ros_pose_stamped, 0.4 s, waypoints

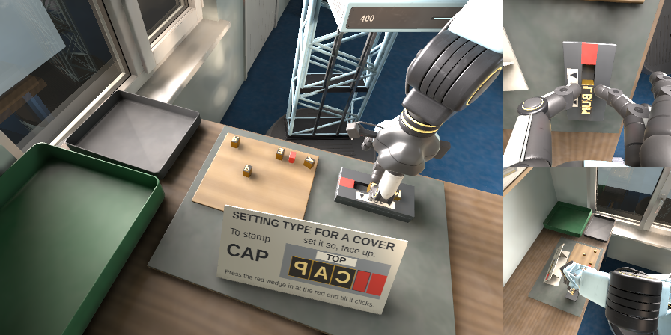R 606 -106 64, 0 0 -100, -94 35 0, 21, tips 0 -22 175, 30 105 171, 0 22 177, -30 106 171. Camera 928 -389 568, -59 3 -81, 3 100 1
pose: {position: {x: 0.6065, y: -0.1064, z: 0.0641}, orientation: {x: -0.571, y: 0.821, z: -0.001, w: 0.001}}
gripper: {position: 0.0207}
thumb: {thumb_x: 0.0000, thumb_y: -0.0220, thumb_z: 0.1752}
index: {index_x: 0.0303, index_y: 0.1049, index_z: 0.1712}
middle: {middle_x: 0.0000, middle_y: 0.0221, middle_z: 0.1772}
ring: {ring_x: -0.0303, ring_y: 0.1059, ring_z: 0.1711}

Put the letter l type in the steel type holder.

pose: {position: {x: 0.6065, y: -0.1064, z: 0.0661}, orientation: {x: -0.571, y: 0.821, z: -0.001, w: 0.000}}
gripper: {position: 0.0292}
thumb: {thumb_x: 0.0000, thumb_y: -0.0284, thumb_z: 0.1762}
middle: {middle_x: 0.0000, middle_y: 0.0241, middle_z: 0.1772}
